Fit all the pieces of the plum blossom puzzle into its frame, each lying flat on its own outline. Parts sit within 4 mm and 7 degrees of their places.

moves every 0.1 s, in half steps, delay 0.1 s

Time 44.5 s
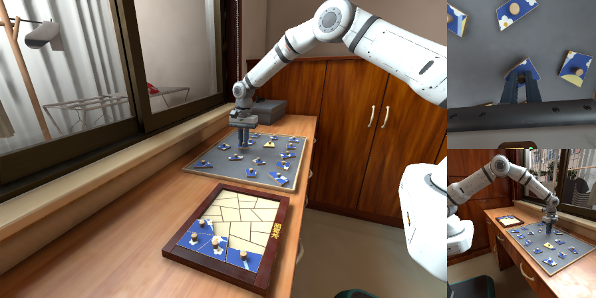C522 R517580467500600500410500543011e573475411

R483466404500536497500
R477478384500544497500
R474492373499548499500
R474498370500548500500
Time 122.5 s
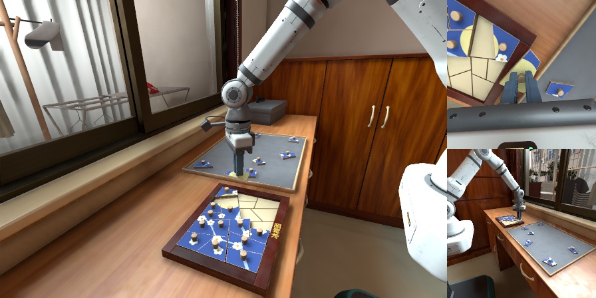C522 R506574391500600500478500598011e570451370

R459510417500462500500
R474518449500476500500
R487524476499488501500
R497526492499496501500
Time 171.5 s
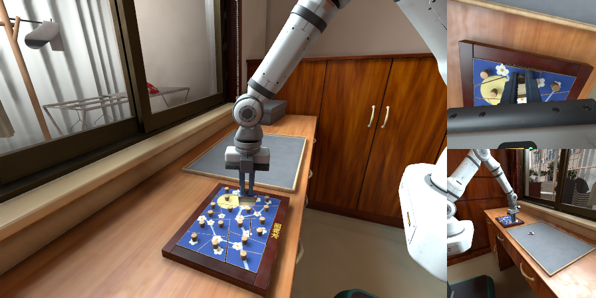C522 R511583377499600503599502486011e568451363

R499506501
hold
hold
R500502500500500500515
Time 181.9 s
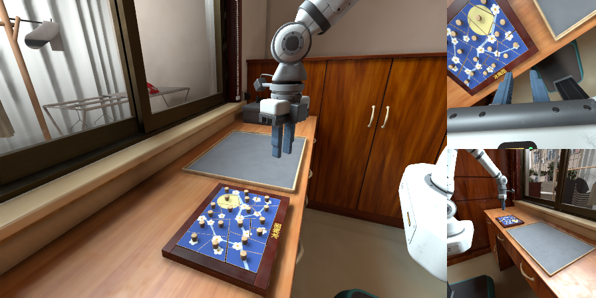C522 R530549366500600500582500558026e602431354

hold
hold
hold
hold
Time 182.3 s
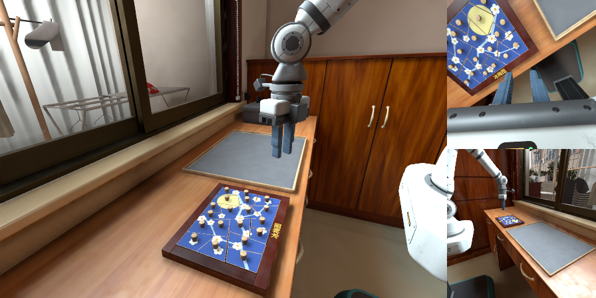C522 R530549366500600500582500558026e602431354

hold
hold
hold
hold
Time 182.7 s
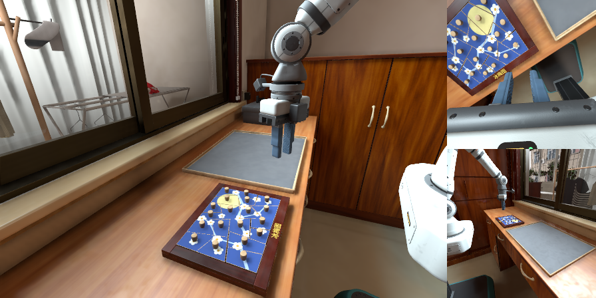C522 R530549366500600500582500558026e602431354

done
